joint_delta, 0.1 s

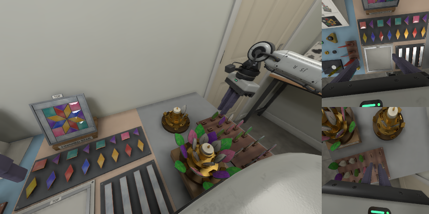R joints 115 93 -104 103 -80 98 -51, 356 -476 124, 3 16 -99, 90 -44 -4, 20. L joints 119 64 -93 120 -66 103 -121, 350 270 219, 0 0 -100, 0 -100 0, 128. Torso joints 309. Base. Camera 145 -38 478, 67 -33 -66, -44 -90 0

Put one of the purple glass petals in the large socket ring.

R591522402477486509288500 L505499495500501499499500 B500500500
